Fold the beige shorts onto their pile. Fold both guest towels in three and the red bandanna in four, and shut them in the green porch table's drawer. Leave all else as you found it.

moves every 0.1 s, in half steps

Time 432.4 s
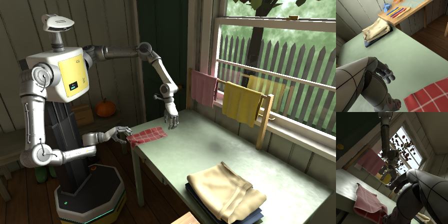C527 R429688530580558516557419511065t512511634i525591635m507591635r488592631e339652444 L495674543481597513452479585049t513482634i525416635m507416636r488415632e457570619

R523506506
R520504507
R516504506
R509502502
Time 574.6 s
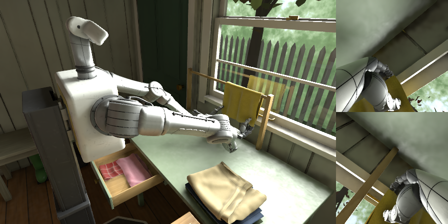C527 R620660517573453550539588526042t514521634i525579635m506579635r489580632e543610425 L590661563577453544459412477042t514479634i525421635m506421635r489420632e472613536

Rt501513498i499493499m500496499r500495500 Lt501489498i500506499m500503499r500504500
Rt502526493i499486497m500493498r500494500 Lt502477495i499514497m500507498r500506500
Rt503529491i499483496m500490498r500494500 Lt503470490i499519495m500510497r500506500
Rt501518494r500495500 Lt501478493m500509498r500506499
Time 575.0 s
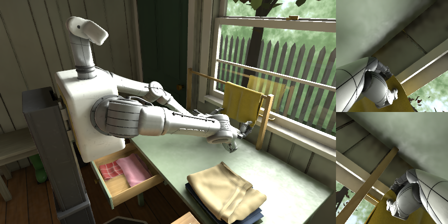C527 R620660517573453550539588526005t518546628i524564632m506570633r489573632e543610425 L591661564577453544459412477004t518454628i524437632m506430633r489427632e472613536

R498496499t499505499i500495499m500495499r500494500 Lt499491498i500506499m500506500r500506500
Rt498499501i500497500m500497500r500494500 L497498497t498497501m500504501r500506500
Rt498496503i500499501m500498501r500495500 Lt498502501i500503500r500505500
Rt498494503i500500501m500499501r500496500 L496498499t498504502i500503500m500502501r500505500
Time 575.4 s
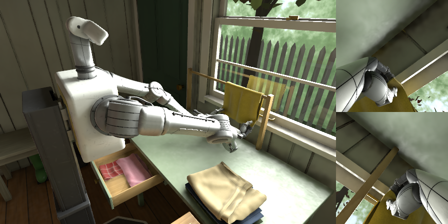C527 R620660517573453550539588526006t518543630i524564633m506567634r489566632e543610425 L591661564577453544459412477002t518454630i524437633m506435633r489434631e472613536

Rt498494503i500501501 Lt498505503i500502501m500501501
Rt498495502i500502501m500501501r500500499 Lt498506503i500499501m500499501r500501500
Rt499494502i501503501r500503500 L498498499t498509503i500495502m500498501r500496500
R497498500t499498501i500501501r500501500 Lt499502501i500498501m500500501r500499500
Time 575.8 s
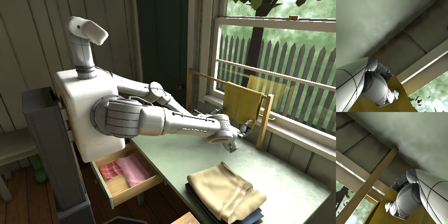C527 R620660518573453550539588526015t516536633i525566635m506568635r489566631e543610425 L591661564577453544459412477013t516463633i524435635m506434635r489434632e472613535

Rt500505499i500498500m500498500r500497500 Lt499504501i500497501m500499501r500497500
Rt501510497i499495498m500497499
Rt500507498i500496499r500497500 Lm500499500
Rt500509498i500495499m500497499r500498500 Lt500500501m500501500r500503500
